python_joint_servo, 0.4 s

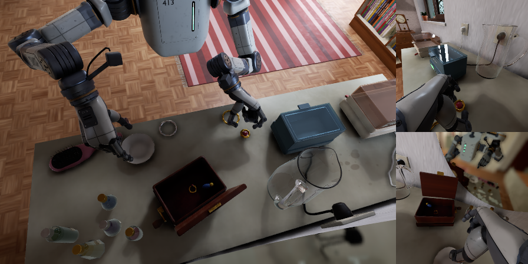R joints 74 64 -50 105 -102 78 -130, 493 -218 184, 1 36 -93, 99 -10 -3, 49, tips 15 3 124, 15 91 125, 6 43 74, -10 40 66, -22 39 60. L joints 25 19 -41 126 -20 -113 111, 464 135 49, 59 -19 -79, -35 -94 -3, 30, tips 15 -16 108, 16 -78 108, 6 -44 74, -10 -40 66, -22 -39 59. Torso joints 434. Camera 762 -130 682, -45 15 -88, 26 97 4
right.servo_j([1.289, 1.116, -0.875, 1.835, -1.787, 1.354, -2.266])
right.gripper.move(0.049)
right.move_thumb(0.015, 0.003, 0.124)
right.move_index(0.015, 0.091, 0.125)
right.move_middle(0.006, 0.043, 0.074)
right.move_ring(-0.010, 0.040, 0.066)
right.move_little(-0.022, 0.039, 0.060)
left.servo_j([0.441, 0.332, -0.715, 2.192, -0.351, -1.968, 1.935])
left.gripper.move(0.030)
left.move_thumb(0.015, -0.016, 0.108)
left.move_index(0.016, -0.078, 0.108)
left.move_middle(0.006, -0.044, 0.074)
left.move_ring(-0.010, -0.040, 0.066)
left.move_little(-0.022, -0.039, 0.059)
torso.move(0.434)

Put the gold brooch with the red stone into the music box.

right.servo_j([1.286, 1.144, -0.855, 1.818, -1.725, 1.353, -2.333])
right.move_thumb(0.016, 0.003, 0.124)
right.move_index(0.016, 0.091, 0.125)
right.move_little(-0.021, 0.039, 0.060)
left.servo_j([0.415, 0.313, -0.719, 2.185, -0.387, -1.983, 1.919])
left.gripper.move(0.032)
left.move_thumb(0.015, -0.015, 0.107)
left.move_index(0.015, -0.079, 0.108)
left.move_ring(-0.010, -0.041, 0.066)
